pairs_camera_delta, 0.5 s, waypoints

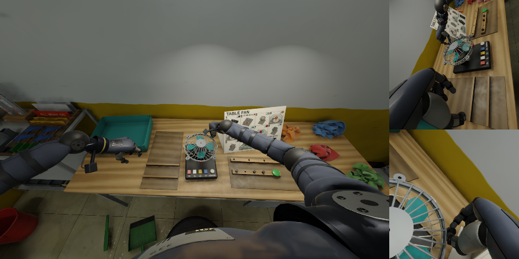R 115 36 858, 0 64 77, -27 -74 61, 2, tips 15 35 123, 16 59 124, 7 45 63, -10 43 56, -22 41 51. L -279 129 585, 0 63 77, -84 42 -35, 26, tips 15 -19 125, 15 -75 125, 6 -43 74, -10 -40 66, -22 -39 59. Camera 823, 0 -64 -77

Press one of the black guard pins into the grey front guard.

R: position x=+2 y=-5 z=-7 rotation rx=-0.3 ry=+0.3 rz=-0.1 grip=+6 thumb thumb_x=+0 thumb_y=-5 thumb_z=+0 index index_x=+0 index_y=+5 index_z=+0 middle middle_x=+0 middle_y=+0 middle_z=+1 ring ring_x=+0 ring_y=+0 ring_z=+0 little little_x=+0 little_y=+0 little_z=+0 | L: position x=+0 y=-2 z=+3 rotation rx=-0.2 ry=+0.0 rz=+0.0 grip=-1 thumb thumb_x=+0 thumb_y=+0 thumb_z=+0 index index_x=+1 index_y=+0 index_z=-1 middle middle_x=+0 middle_y=+0 middle_z=-1 ring ring_x=+0 ring_y=+0 ring_z=+0 little little_x=+0 little_y=+0 little_z=+0
